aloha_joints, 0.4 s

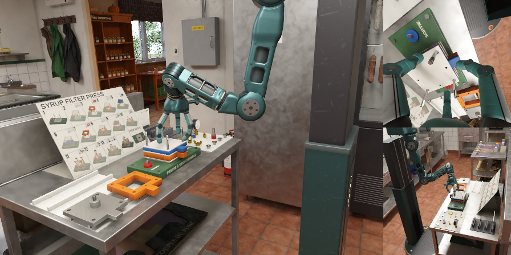R joints -25 3 117 -42 -106 -116, 394 63 109, 2 -1 -100, -55 83 -2, 93, tips 0 -62 153, 26 15 152, -63 36 152. Torso joints 829. Base. Camera -231 902 435, 53 -80 -27, -84 -54 -4
[-0.430, 0.051, 2.049, -0.741, -1.856, -2.029, 0.63, 0.000, -0.062, 0.153, 0.026, 0.015, 0.152, -0.063, 0.036, 0.152, 0.829, 0.000, 0.000, 0.000]

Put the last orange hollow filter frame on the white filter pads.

[-0.596, 0.130, 2.149, -0.760, -1.898, -2.188, 0.49, 0.000, -0.047, 0.152, 0.026, 0.015, 0.152, -0.048, 0.027, 0.152, 0.829, 0.000, 0.000, 0.000]
